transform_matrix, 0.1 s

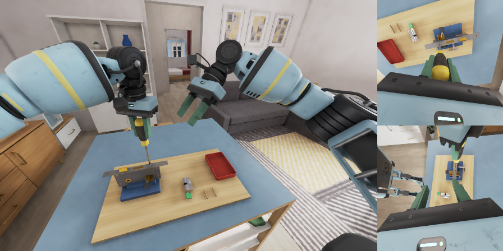R 525 -124 337, -15 65 -74, 97 23 1, 58. L 570 14 277, 1 0 -100, 48 88 1, 29. Base. Camera 195 -27 508, 82 -26 -51, -30 -95 0
right matrix: -0.171 0.974 -0.146 0.525 0.723 0.225 0.653 -0.124 0.670 0.006 -0.743 0.337; gripper: 0.058
left matrix: -0.876 0.482 0.013 0.570 0.482 0.876 0.001 0.014 -0.011 0.007 -1.000 0.277; gripper: 0.029
base: 0.000 0.000 0.000

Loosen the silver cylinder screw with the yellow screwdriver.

right matrix: -0.171 0.974 -0.146 0.526 0.723 0.225 0.653 -0.124 0.670 0.006 -0.743 0.337
left matrix: -0.999 0.035 0.010 0.570 0.035 0.999 0.006 0.013 -0.010 0.007 -1.000 0.274; gripper: 0.000
